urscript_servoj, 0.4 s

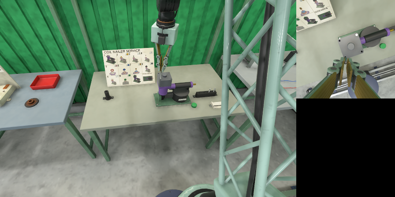R joints -2 28 106 0 46 -151, 745 27 335, 0 0 -100, -46 -89 0, 7. Torso joints 146. Camera 59 200 815, 67 -9 -73, -13 -99 0
servoj([-0.0351, 0.4903, 1.8461, 0.0063, 0.8059, -2.6290])
rq_move(244)
set_torso([0.146])

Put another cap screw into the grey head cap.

servoj([-0.0435, 0.4942, 1.8553, -0.0088, 0.7862, -2.6101])
rq_move(255)
